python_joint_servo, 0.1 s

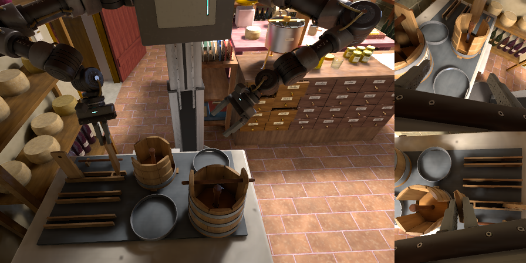R joints 73 64 -101 134 -56 -47 -42, 426 -334 241, 47 6 -88, 12 -99 0, 12. L joints 78 43 -117 121 -13 -10 -115, 416 74 255, 11 -76 -64, -99 -14 0, 110. Torso joints 938. Base. Camera 973 -92 774, -71 10 -70, 16 99 -1
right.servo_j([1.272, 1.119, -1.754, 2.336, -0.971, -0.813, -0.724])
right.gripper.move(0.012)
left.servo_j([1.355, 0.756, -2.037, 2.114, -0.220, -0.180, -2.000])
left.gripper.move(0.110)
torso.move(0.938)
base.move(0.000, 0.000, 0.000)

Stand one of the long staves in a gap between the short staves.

right.servo_j([1.382, 0.880, -1.917, 2.400, -1.245, -0.936, -0.127])
right.gripper.move(0.000)
left.servo_j([1.358, 0.758, -2.036, 2.116, -0.221, -0.180, -1.999])
torso.move(0.936)
